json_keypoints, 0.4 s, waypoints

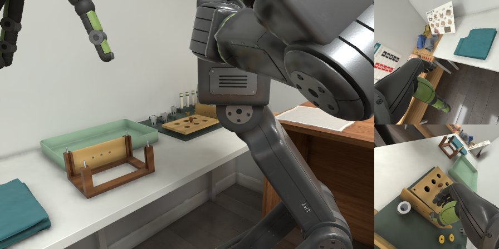R 174 -570 874, -1 0 -100, 37 93 0, 23, tips 15 28 125, 21 66 126, 4 66 125, -12 66 121, -28 69 109. L 201 479 1175, -1 0 -100, -94 -34 1, 96, tips 15 12 123, 21 -106 124, 4 -106 125, -13 -107 122, -28 -104 102. Base. Camera -26 768 1192, 22 -92 -31, -97 -22 -3
{"right": {"points": [174.7, -570.1, 993.8, 165.5, -590.0, 873.9, 181.5, -549.6, 873.8], "thumb": [14.8, 27.6, 124.7], "index": [21.0, 65.9, 125.6], "middle": [4.5, 66.2, 125.4], "ring": [-12.2, 66.4, 121.2], "little": [-27.9, 68.8, 109.3]}, "left": {"points": [201.7, 479.2, 1295.3, 146.4, 459.4, 1175.6, 255.5, 498.8, 1174.9], "thumb": [15.1, 12.0, 123.1], "index": [21.1, -105.7, 124.2], "middle": [4.0, -106.2, 125.3], "ring": [-12.5, -106.9, 121.5], "little": [-28.1, -104.4, 102.2]}, "base": [0.0, 0.0, 0.000]}

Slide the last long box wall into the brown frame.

{"right": {"points": [174.3, -568.4, 952.7, 165.0, -588.5, 832.7, 181.1, -547.6, 832.7], "thumb": [14.8, 27.0, 124.9], "index": [20.9, 65.9, 125.6], "ring": [-12.1, 66.4, 121.2], "little": [-27.9, 69.0, 109.3]}, "left": {"points": [201.8, 479.2, 1295.3, 146.4, 459.3, 1175.8, 255.5, 498.7, 1174.9]}, "base": [0.0, 0.2, 0.000]}
